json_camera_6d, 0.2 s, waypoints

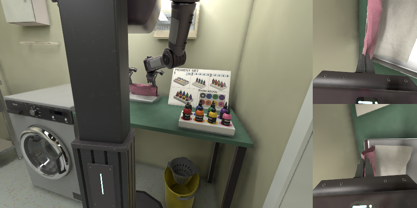R -16 -153 1149, 15 61 78, -30 78 -56, 2. L -222 -180 1217, 16 62 77, -30 77 -56, 2. Base. Camera 343, 4 -95 -32
{"right": {"position": [-0.016, -0.153, 1.149], "rotation": [0.942, 0.146, -0.301, -0.298, 0.776, -0.555], "gripper": 0.002}, "left": {"position": [-0.222, -0.180, 1.217], "rotation": [0.941, 0.140, -0.307, -0.298, 0.772, -0.562], "gripper": 0.002}, "base": [0.000, 0.000, 0.000]}

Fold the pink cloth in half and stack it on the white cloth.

{"right": {"position": [-0.035, -0.094, 1.119], "rotation": [0.943, 0.146, -0.300, -0.297, 0.777, -0.555], "gripper": 0.004}, "left": {"position": [-0.240, -0.124, 1.186], "rotation": [0.942, 0.137, -0.308, -0.298, 0.767, -0.569], "gripper": 0.000}, "base": [0.000, 0.001, 0.000]}
